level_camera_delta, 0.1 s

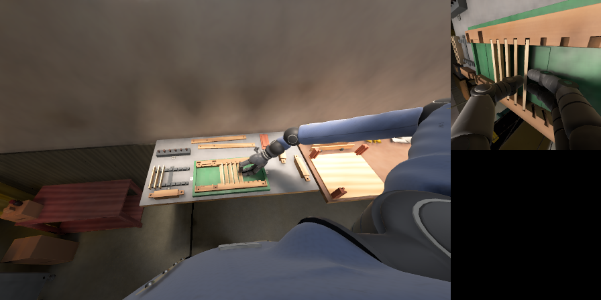R 102 792 480, -61 79 -6, 79 61 6, 6, tips 0 -15 176, 15 13 178, -15 13 177. Base. Head -15 50. Camera 837, 0 77 63, 100 0 0

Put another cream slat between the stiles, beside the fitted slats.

R508490501500500500503t500498499i500503500m500502499 B500500500
